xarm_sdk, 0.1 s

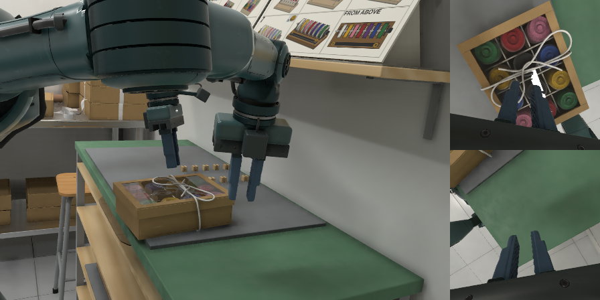R 434 -261 158, 3 16 -99, 93 -35 -3, 18. L 421 17 133, 15 -18 -97, -58 -81 6, 17. Base. Camera 106 -809 369, 46 86 -22, 89 -45 9
right.set_servo_cartesian([434.1, -260.8, 157.9, -178.2, -9.2, 69.0])
right.set_gripper_position(143)
left.set_servo_cartesian([421.1, 17.0, 133.2, 176.6, -13.2, -34.8])
left.set_gripper_position(132)
base.move(0.0, 0.0, 0.0)

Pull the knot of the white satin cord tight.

right.set_servo_cartesian([430.9, -225.3, 152.0, -179.9, -11.7, 62.4])
left.set_servo_cartesian([425.4, 18.7, 133.8, 175.6, -14.7, -43.6])
base.move(0.0, -0.1, 0.0)
